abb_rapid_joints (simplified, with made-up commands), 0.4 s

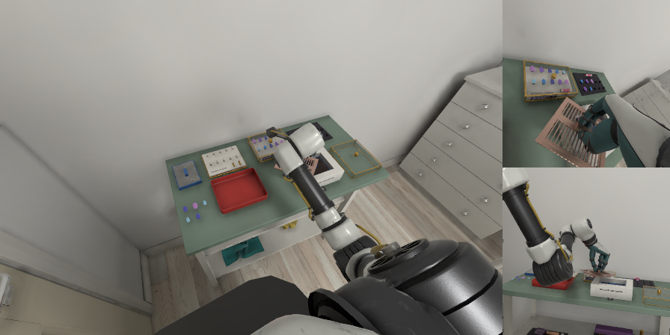R joints 9 25 104 -3 -87 52, 459 -427 106, 3 2 -100, 65 -76 0, 5, tips 15 37 123, 24 57 126, 6 56 125, -11 42 56, -22 42 51. Torso joints 393. Base. Camera 66 -40 691, 57 -29 -77, -45 -89 0
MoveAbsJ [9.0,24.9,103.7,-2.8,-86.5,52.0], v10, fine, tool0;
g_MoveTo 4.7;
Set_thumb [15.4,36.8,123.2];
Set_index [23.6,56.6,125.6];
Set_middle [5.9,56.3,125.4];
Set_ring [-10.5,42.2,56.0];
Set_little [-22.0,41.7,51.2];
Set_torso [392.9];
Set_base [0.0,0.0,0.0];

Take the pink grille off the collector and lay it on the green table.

MoveAbsJ [15.6,12.9,97.8,-20.8,-95.0,62.0], v200, fine, tool0;
g_MoveTo 0.0;
Set_thumb [24.6,87.8,83.1];
Set_index [17.0,25.6,107.1];
Set_middle [4.0,26.7,105.0];
Set_ring [-10.3,42.1,56.0];
Set_little [-21.4,41.3,51.6];
